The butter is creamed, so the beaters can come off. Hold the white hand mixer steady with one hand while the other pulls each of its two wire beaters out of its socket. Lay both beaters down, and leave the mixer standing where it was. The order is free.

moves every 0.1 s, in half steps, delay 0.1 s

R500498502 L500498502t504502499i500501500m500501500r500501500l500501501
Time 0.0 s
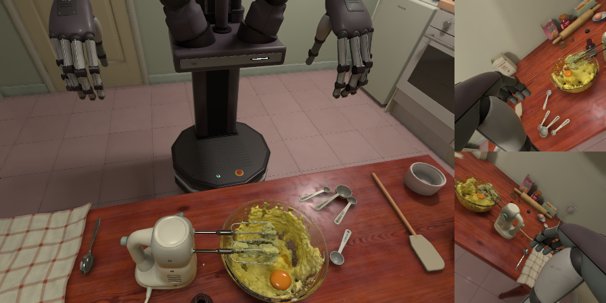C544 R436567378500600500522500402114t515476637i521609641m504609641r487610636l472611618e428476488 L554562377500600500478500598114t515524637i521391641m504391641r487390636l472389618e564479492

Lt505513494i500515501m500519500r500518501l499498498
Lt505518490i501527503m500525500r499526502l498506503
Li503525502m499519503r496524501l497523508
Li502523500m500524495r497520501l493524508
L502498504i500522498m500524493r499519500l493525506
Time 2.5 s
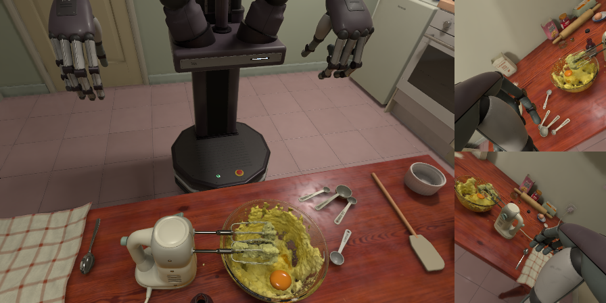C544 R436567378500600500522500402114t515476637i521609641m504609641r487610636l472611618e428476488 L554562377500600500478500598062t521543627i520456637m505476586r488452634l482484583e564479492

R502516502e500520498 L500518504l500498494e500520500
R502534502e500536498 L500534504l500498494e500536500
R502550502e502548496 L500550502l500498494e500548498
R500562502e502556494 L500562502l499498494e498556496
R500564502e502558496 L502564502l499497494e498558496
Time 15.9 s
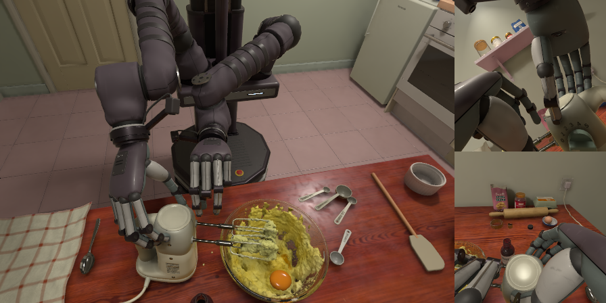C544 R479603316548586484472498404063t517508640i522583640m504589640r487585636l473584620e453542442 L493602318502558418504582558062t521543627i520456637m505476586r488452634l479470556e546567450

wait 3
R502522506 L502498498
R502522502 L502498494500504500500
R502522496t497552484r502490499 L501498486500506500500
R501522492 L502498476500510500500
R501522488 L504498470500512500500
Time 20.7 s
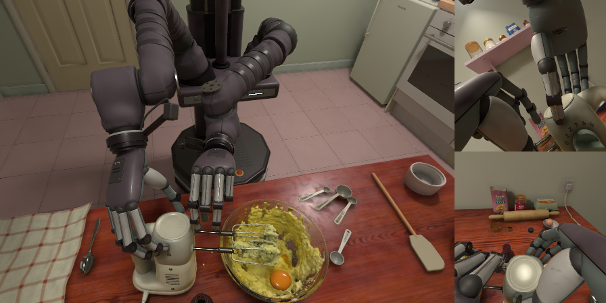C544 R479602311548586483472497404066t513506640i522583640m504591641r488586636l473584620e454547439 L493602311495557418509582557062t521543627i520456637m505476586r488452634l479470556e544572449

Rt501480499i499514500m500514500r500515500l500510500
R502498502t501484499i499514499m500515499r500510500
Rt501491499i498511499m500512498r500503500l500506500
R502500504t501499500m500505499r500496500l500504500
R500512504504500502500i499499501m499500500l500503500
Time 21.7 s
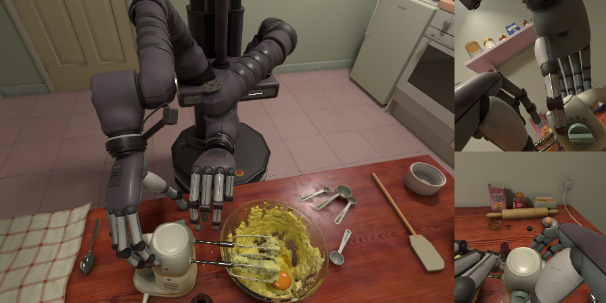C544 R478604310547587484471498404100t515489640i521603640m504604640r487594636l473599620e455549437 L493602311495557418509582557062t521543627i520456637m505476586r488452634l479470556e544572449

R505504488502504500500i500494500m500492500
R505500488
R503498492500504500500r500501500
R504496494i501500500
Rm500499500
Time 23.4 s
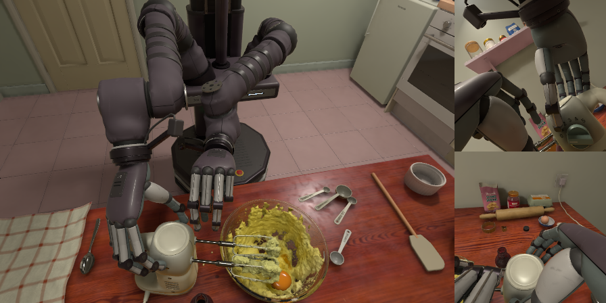C544 R480605306546587482463500407076t515498640i521586641m504591640r487586636l473588621e459555434 L493602311495557418509582557062t521543627i520456637m505476586r488452634l479470556e544572449

Rt501512501i499494500m500496500r500497500l500498500
Rt502535497i499482497m500490499r501496499
R502500502t504555489i499471494m500484498r501493499
R502502502t504558485i499468492m500484497r501492499
R500506502t504558484i498466491m501481496r501491499l500498500
hold
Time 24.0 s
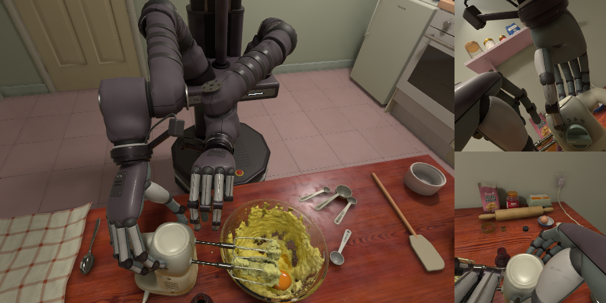C544 R480605306546587481463500407069t516503640i522584641m503590640r487585636l473585621e460555434 L493602311495557418509582557062t521543627i520456637m505476586r488452634l479470556e544572449

hold
hold
hold
hold
R502510506 L502498504
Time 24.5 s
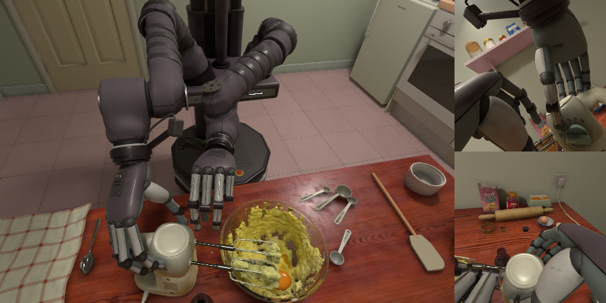C544 R479605306546587481463500407069t517503640i522584641m504589640r487585636l473584621e460555434 L493602311495557418509582557062t521543627i520456637m505476586r488452634l479470556e544572449

R503510510500498500500 L500498506
R501512514500496500500t501557483 L503498512
R501512520502494502500 L503498516500498500500
R502512526502494502500 L504496522
R502512528504494502500t499556483i498465491 L502498524500498500500
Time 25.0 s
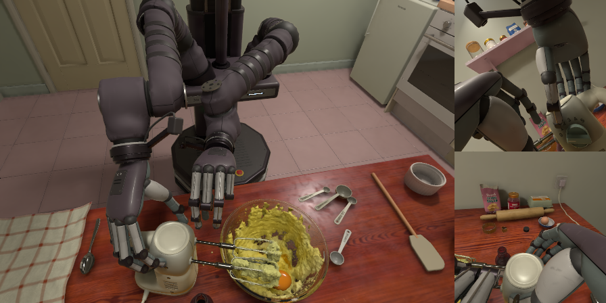C544 R479605307546586481465498407068t518504640i522585640m504590640r487585636l473584621e459553435 L493602312495557418509582557062t521543627i520456637m505476586r488452634l479470556e545571449

R500512530504494500500 L502498524500498500500
R500512530504492500500 L502498522500496500500
R498512530 L501498518
R500512530504492500500
R500512530 L501498508
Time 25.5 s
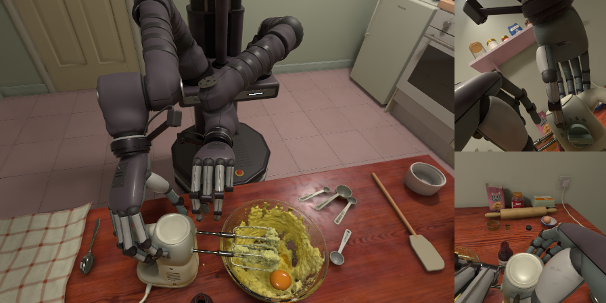C544 R479605311547586483469498405068t517504640i523585640m504590640r487585636l473584621e456548438 L493602316497557418508582557062t521543627i520456637m505476586r488452634l479470556e548568450

R500512528504492502500
R500512526t499555484m501480497
R499512520
hold
hold
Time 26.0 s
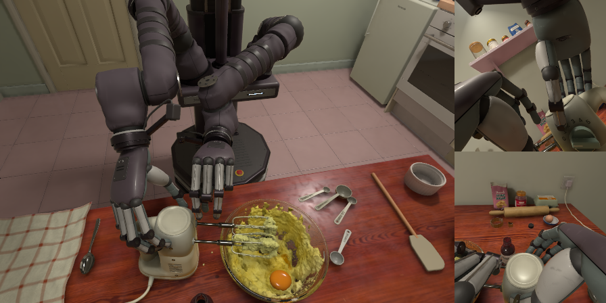C544 R479605315548586485472498404068t517504640i523585640m504590640r487585636l473584621e454544441 L493602316497557418508582557062t521543627i520456637m505476586r488452634l479470556e548567450

R501512508
hold
Rt498555483
hold
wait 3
L502504500
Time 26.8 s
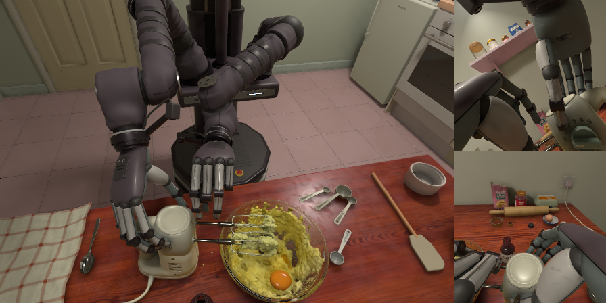C544 R479605315548587485472499404068t516505640i523585640m504590641r487586636l473584621e453544441 L493602316497557418508582557062t521543627i520456637m505476586r488452634l479470556e548567450

R502510506 L504512496
L503526492500502500500
R502508504 L503538490
L501546492
L502546496
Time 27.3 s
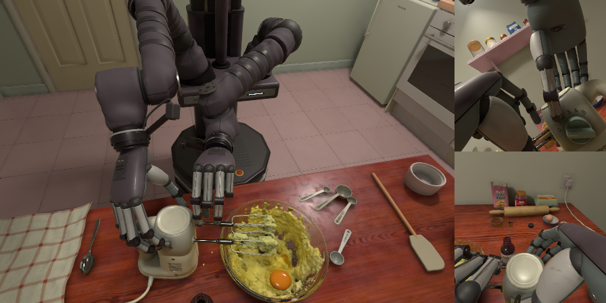C544 R479605315548587485472499404068t516505640i523585640m504590641r487586636l473584621e453544441 L493606315496558418508582557062t521543627i520456637m505476586r488452634l479470556e547570449

L502540500
R500508506 L502534502
L502526504
L500520504
L500512504
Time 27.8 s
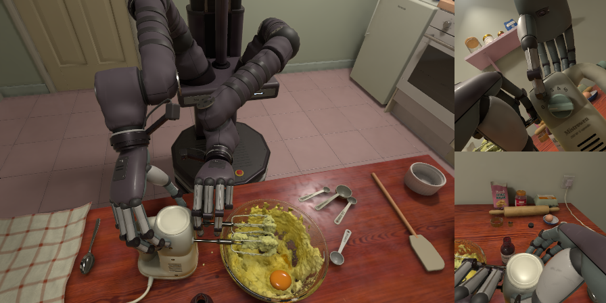C544 R479605315548587485472499404068t516505640i523585640m504590641r487586636l473584621e453544441 L493614314496558418509582557062t521543627i520456637m505476586r488452634l479470556e546574448

L500506502
hold
L502498502
hold
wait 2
Rt499555484m501479496r502490498 Li499509492r502511491
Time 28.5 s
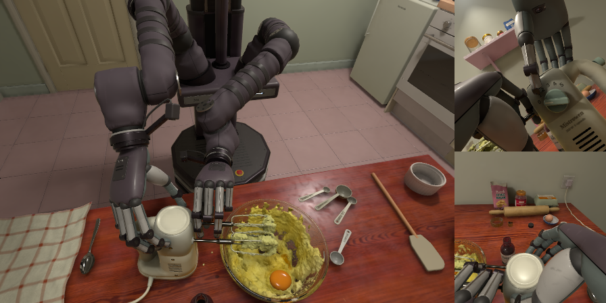C544 R479605315548587485472499404068t515505640i523585640m504590641r487586636l473584621e453544441 L493615314496557418509582557062t521543627i520456637m505476586r488452634l479470556e546575448

Li498516488r503520486
Li498515488r503519486
Li499510489r502516484
Li499510489m501499503r503515483
Li499510487m501498507r503514483
